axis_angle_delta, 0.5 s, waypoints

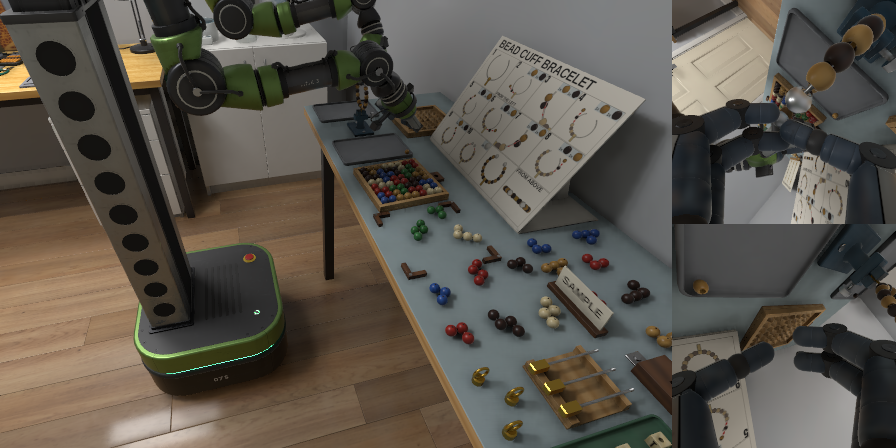R 597 -117 886, 36 66 -65, -58 71 40, 15, tips 0 -16 129, 12 15 131, -12 15 130. L 539 -17 942, -36 -70 -61, 76 15 -63, 0, tips 0 6 125, 12 -12 130, -12 -1 126. Base. Camera 190 -990 1308, 20 75 -63, 97 -26 0

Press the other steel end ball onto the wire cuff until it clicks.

right position: 0.1 -0.1 0.0; rotation: -0.95 0.18 0.24 0.8; gripper: 1.4; thumb: 0.0 0.1 0.0; index: 0.0 0.0 0.0; middle: 0.0 0.0 0.0
left position: -0.2 -0.6 -0.6; rotation: 0.96 -0.08 -0.28 4.4; gripper: 0.1; thumb: 0.0 -0.8 -0.4; index: 0.0 1.4 -0.5; middle: 0.0 0.2 -0.1
base: 0.0 0.0 0.0
